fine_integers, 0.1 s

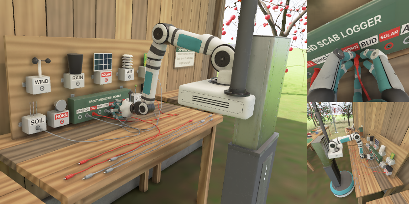R 736 -11 55, 97 1 -26, -25 -25 -94, 30, tips 0 -23 147, 22 -7 147, 14 19 147, -14 18 146, -21 -7 146. Base. Camera -371 1099 514, 58 -78 -25, -79 -61 6
73601,-1075,5456,-16087,12352,-12272,3030,0,-2325,14678,2177,-725,14659,1421,1915,14689,-1353,1780,14584,-2080,-710,14583,0,0,0

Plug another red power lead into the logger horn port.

70306,-1017,6472,-16402,12716,-12019,3585,0,-2525,14778,2302,-736,14674,1684,2262,14775,-1418,1884,14615,-2731,-895,14690,15,8,3
